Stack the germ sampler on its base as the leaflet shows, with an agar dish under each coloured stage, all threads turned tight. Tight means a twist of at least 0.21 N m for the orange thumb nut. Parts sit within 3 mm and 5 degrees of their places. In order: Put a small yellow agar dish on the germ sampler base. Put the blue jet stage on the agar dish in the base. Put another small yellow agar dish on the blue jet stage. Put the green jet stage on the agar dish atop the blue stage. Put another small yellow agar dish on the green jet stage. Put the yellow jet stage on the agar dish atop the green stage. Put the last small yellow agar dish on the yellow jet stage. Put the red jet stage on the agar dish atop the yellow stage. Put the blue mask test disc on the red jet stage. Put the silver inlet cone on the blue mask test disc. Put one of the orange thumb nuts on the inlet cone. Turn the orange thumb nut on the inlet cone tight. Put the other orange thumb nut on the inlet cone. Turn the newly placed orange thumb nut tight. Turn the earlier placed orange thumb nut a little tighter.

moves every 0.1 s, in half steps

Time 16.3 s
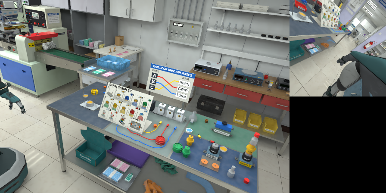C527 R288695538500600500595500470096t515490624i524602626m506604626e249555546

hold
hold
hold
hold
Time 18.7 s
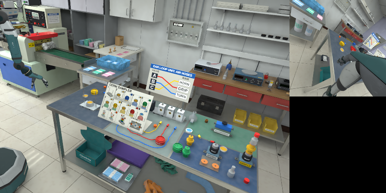C527 R278695638500600500589500546096t515490624i524602626m506604626e245555616

B500500586
B500500585
B500500582
B500500578
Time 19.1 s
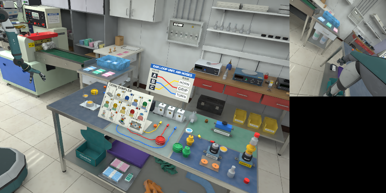C527 R260695664500600500575500566096t515490624i524602626m506604626e232555635

B500500574
B500500569
B500500563
B500500558
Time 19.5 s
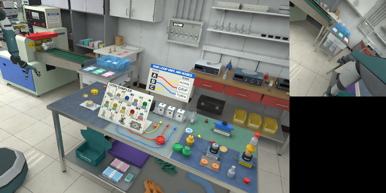C527 R240695682500600500560500580096t515490624i524602626m506604626e219555648

B500500552
B500500545
R501500498 B500500538
B500500531
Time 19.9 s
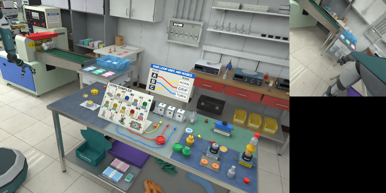C527 R225695692500600500549500587096t515490624i524602626m506604626e209555655

B500500523
B500500516
R503500499
B502500502
